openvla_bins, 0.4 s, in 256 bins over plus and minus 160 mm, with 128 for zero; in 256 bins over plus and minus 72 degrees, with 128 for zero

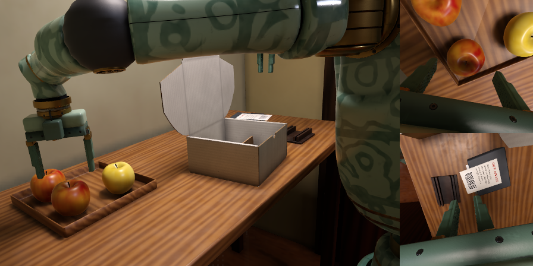R 221 -215 1030, 5 96 29, -84 -12 53, 25. L -285 76 654, 6 96 28, 98 -12 19, 92. Base. Camera 352, -6 -96 -29

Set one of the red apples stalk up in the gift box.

128 128 128 128 128 128 57 129 141 130 128 128 128 213 128 128 128
